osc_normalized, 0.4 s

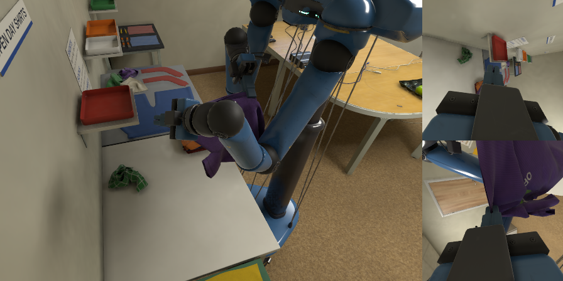R 320 183 613, 11 90 -43, 7 -44 -90, 4. L 603 231 616, 51 -73 -45, -26 -63 73, 3. Base. Camera 652 755 1023, -25 -69 -68, -95 32 3

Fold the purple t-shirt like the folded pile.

[0.000, 0.003, -0.001, 0.000, 0.000, 0.000, 0.89, 0.000, 0.002, 0.000, 0.000, 0.000, 0.000, 1.00, 0.001, 0.469, -0.003]
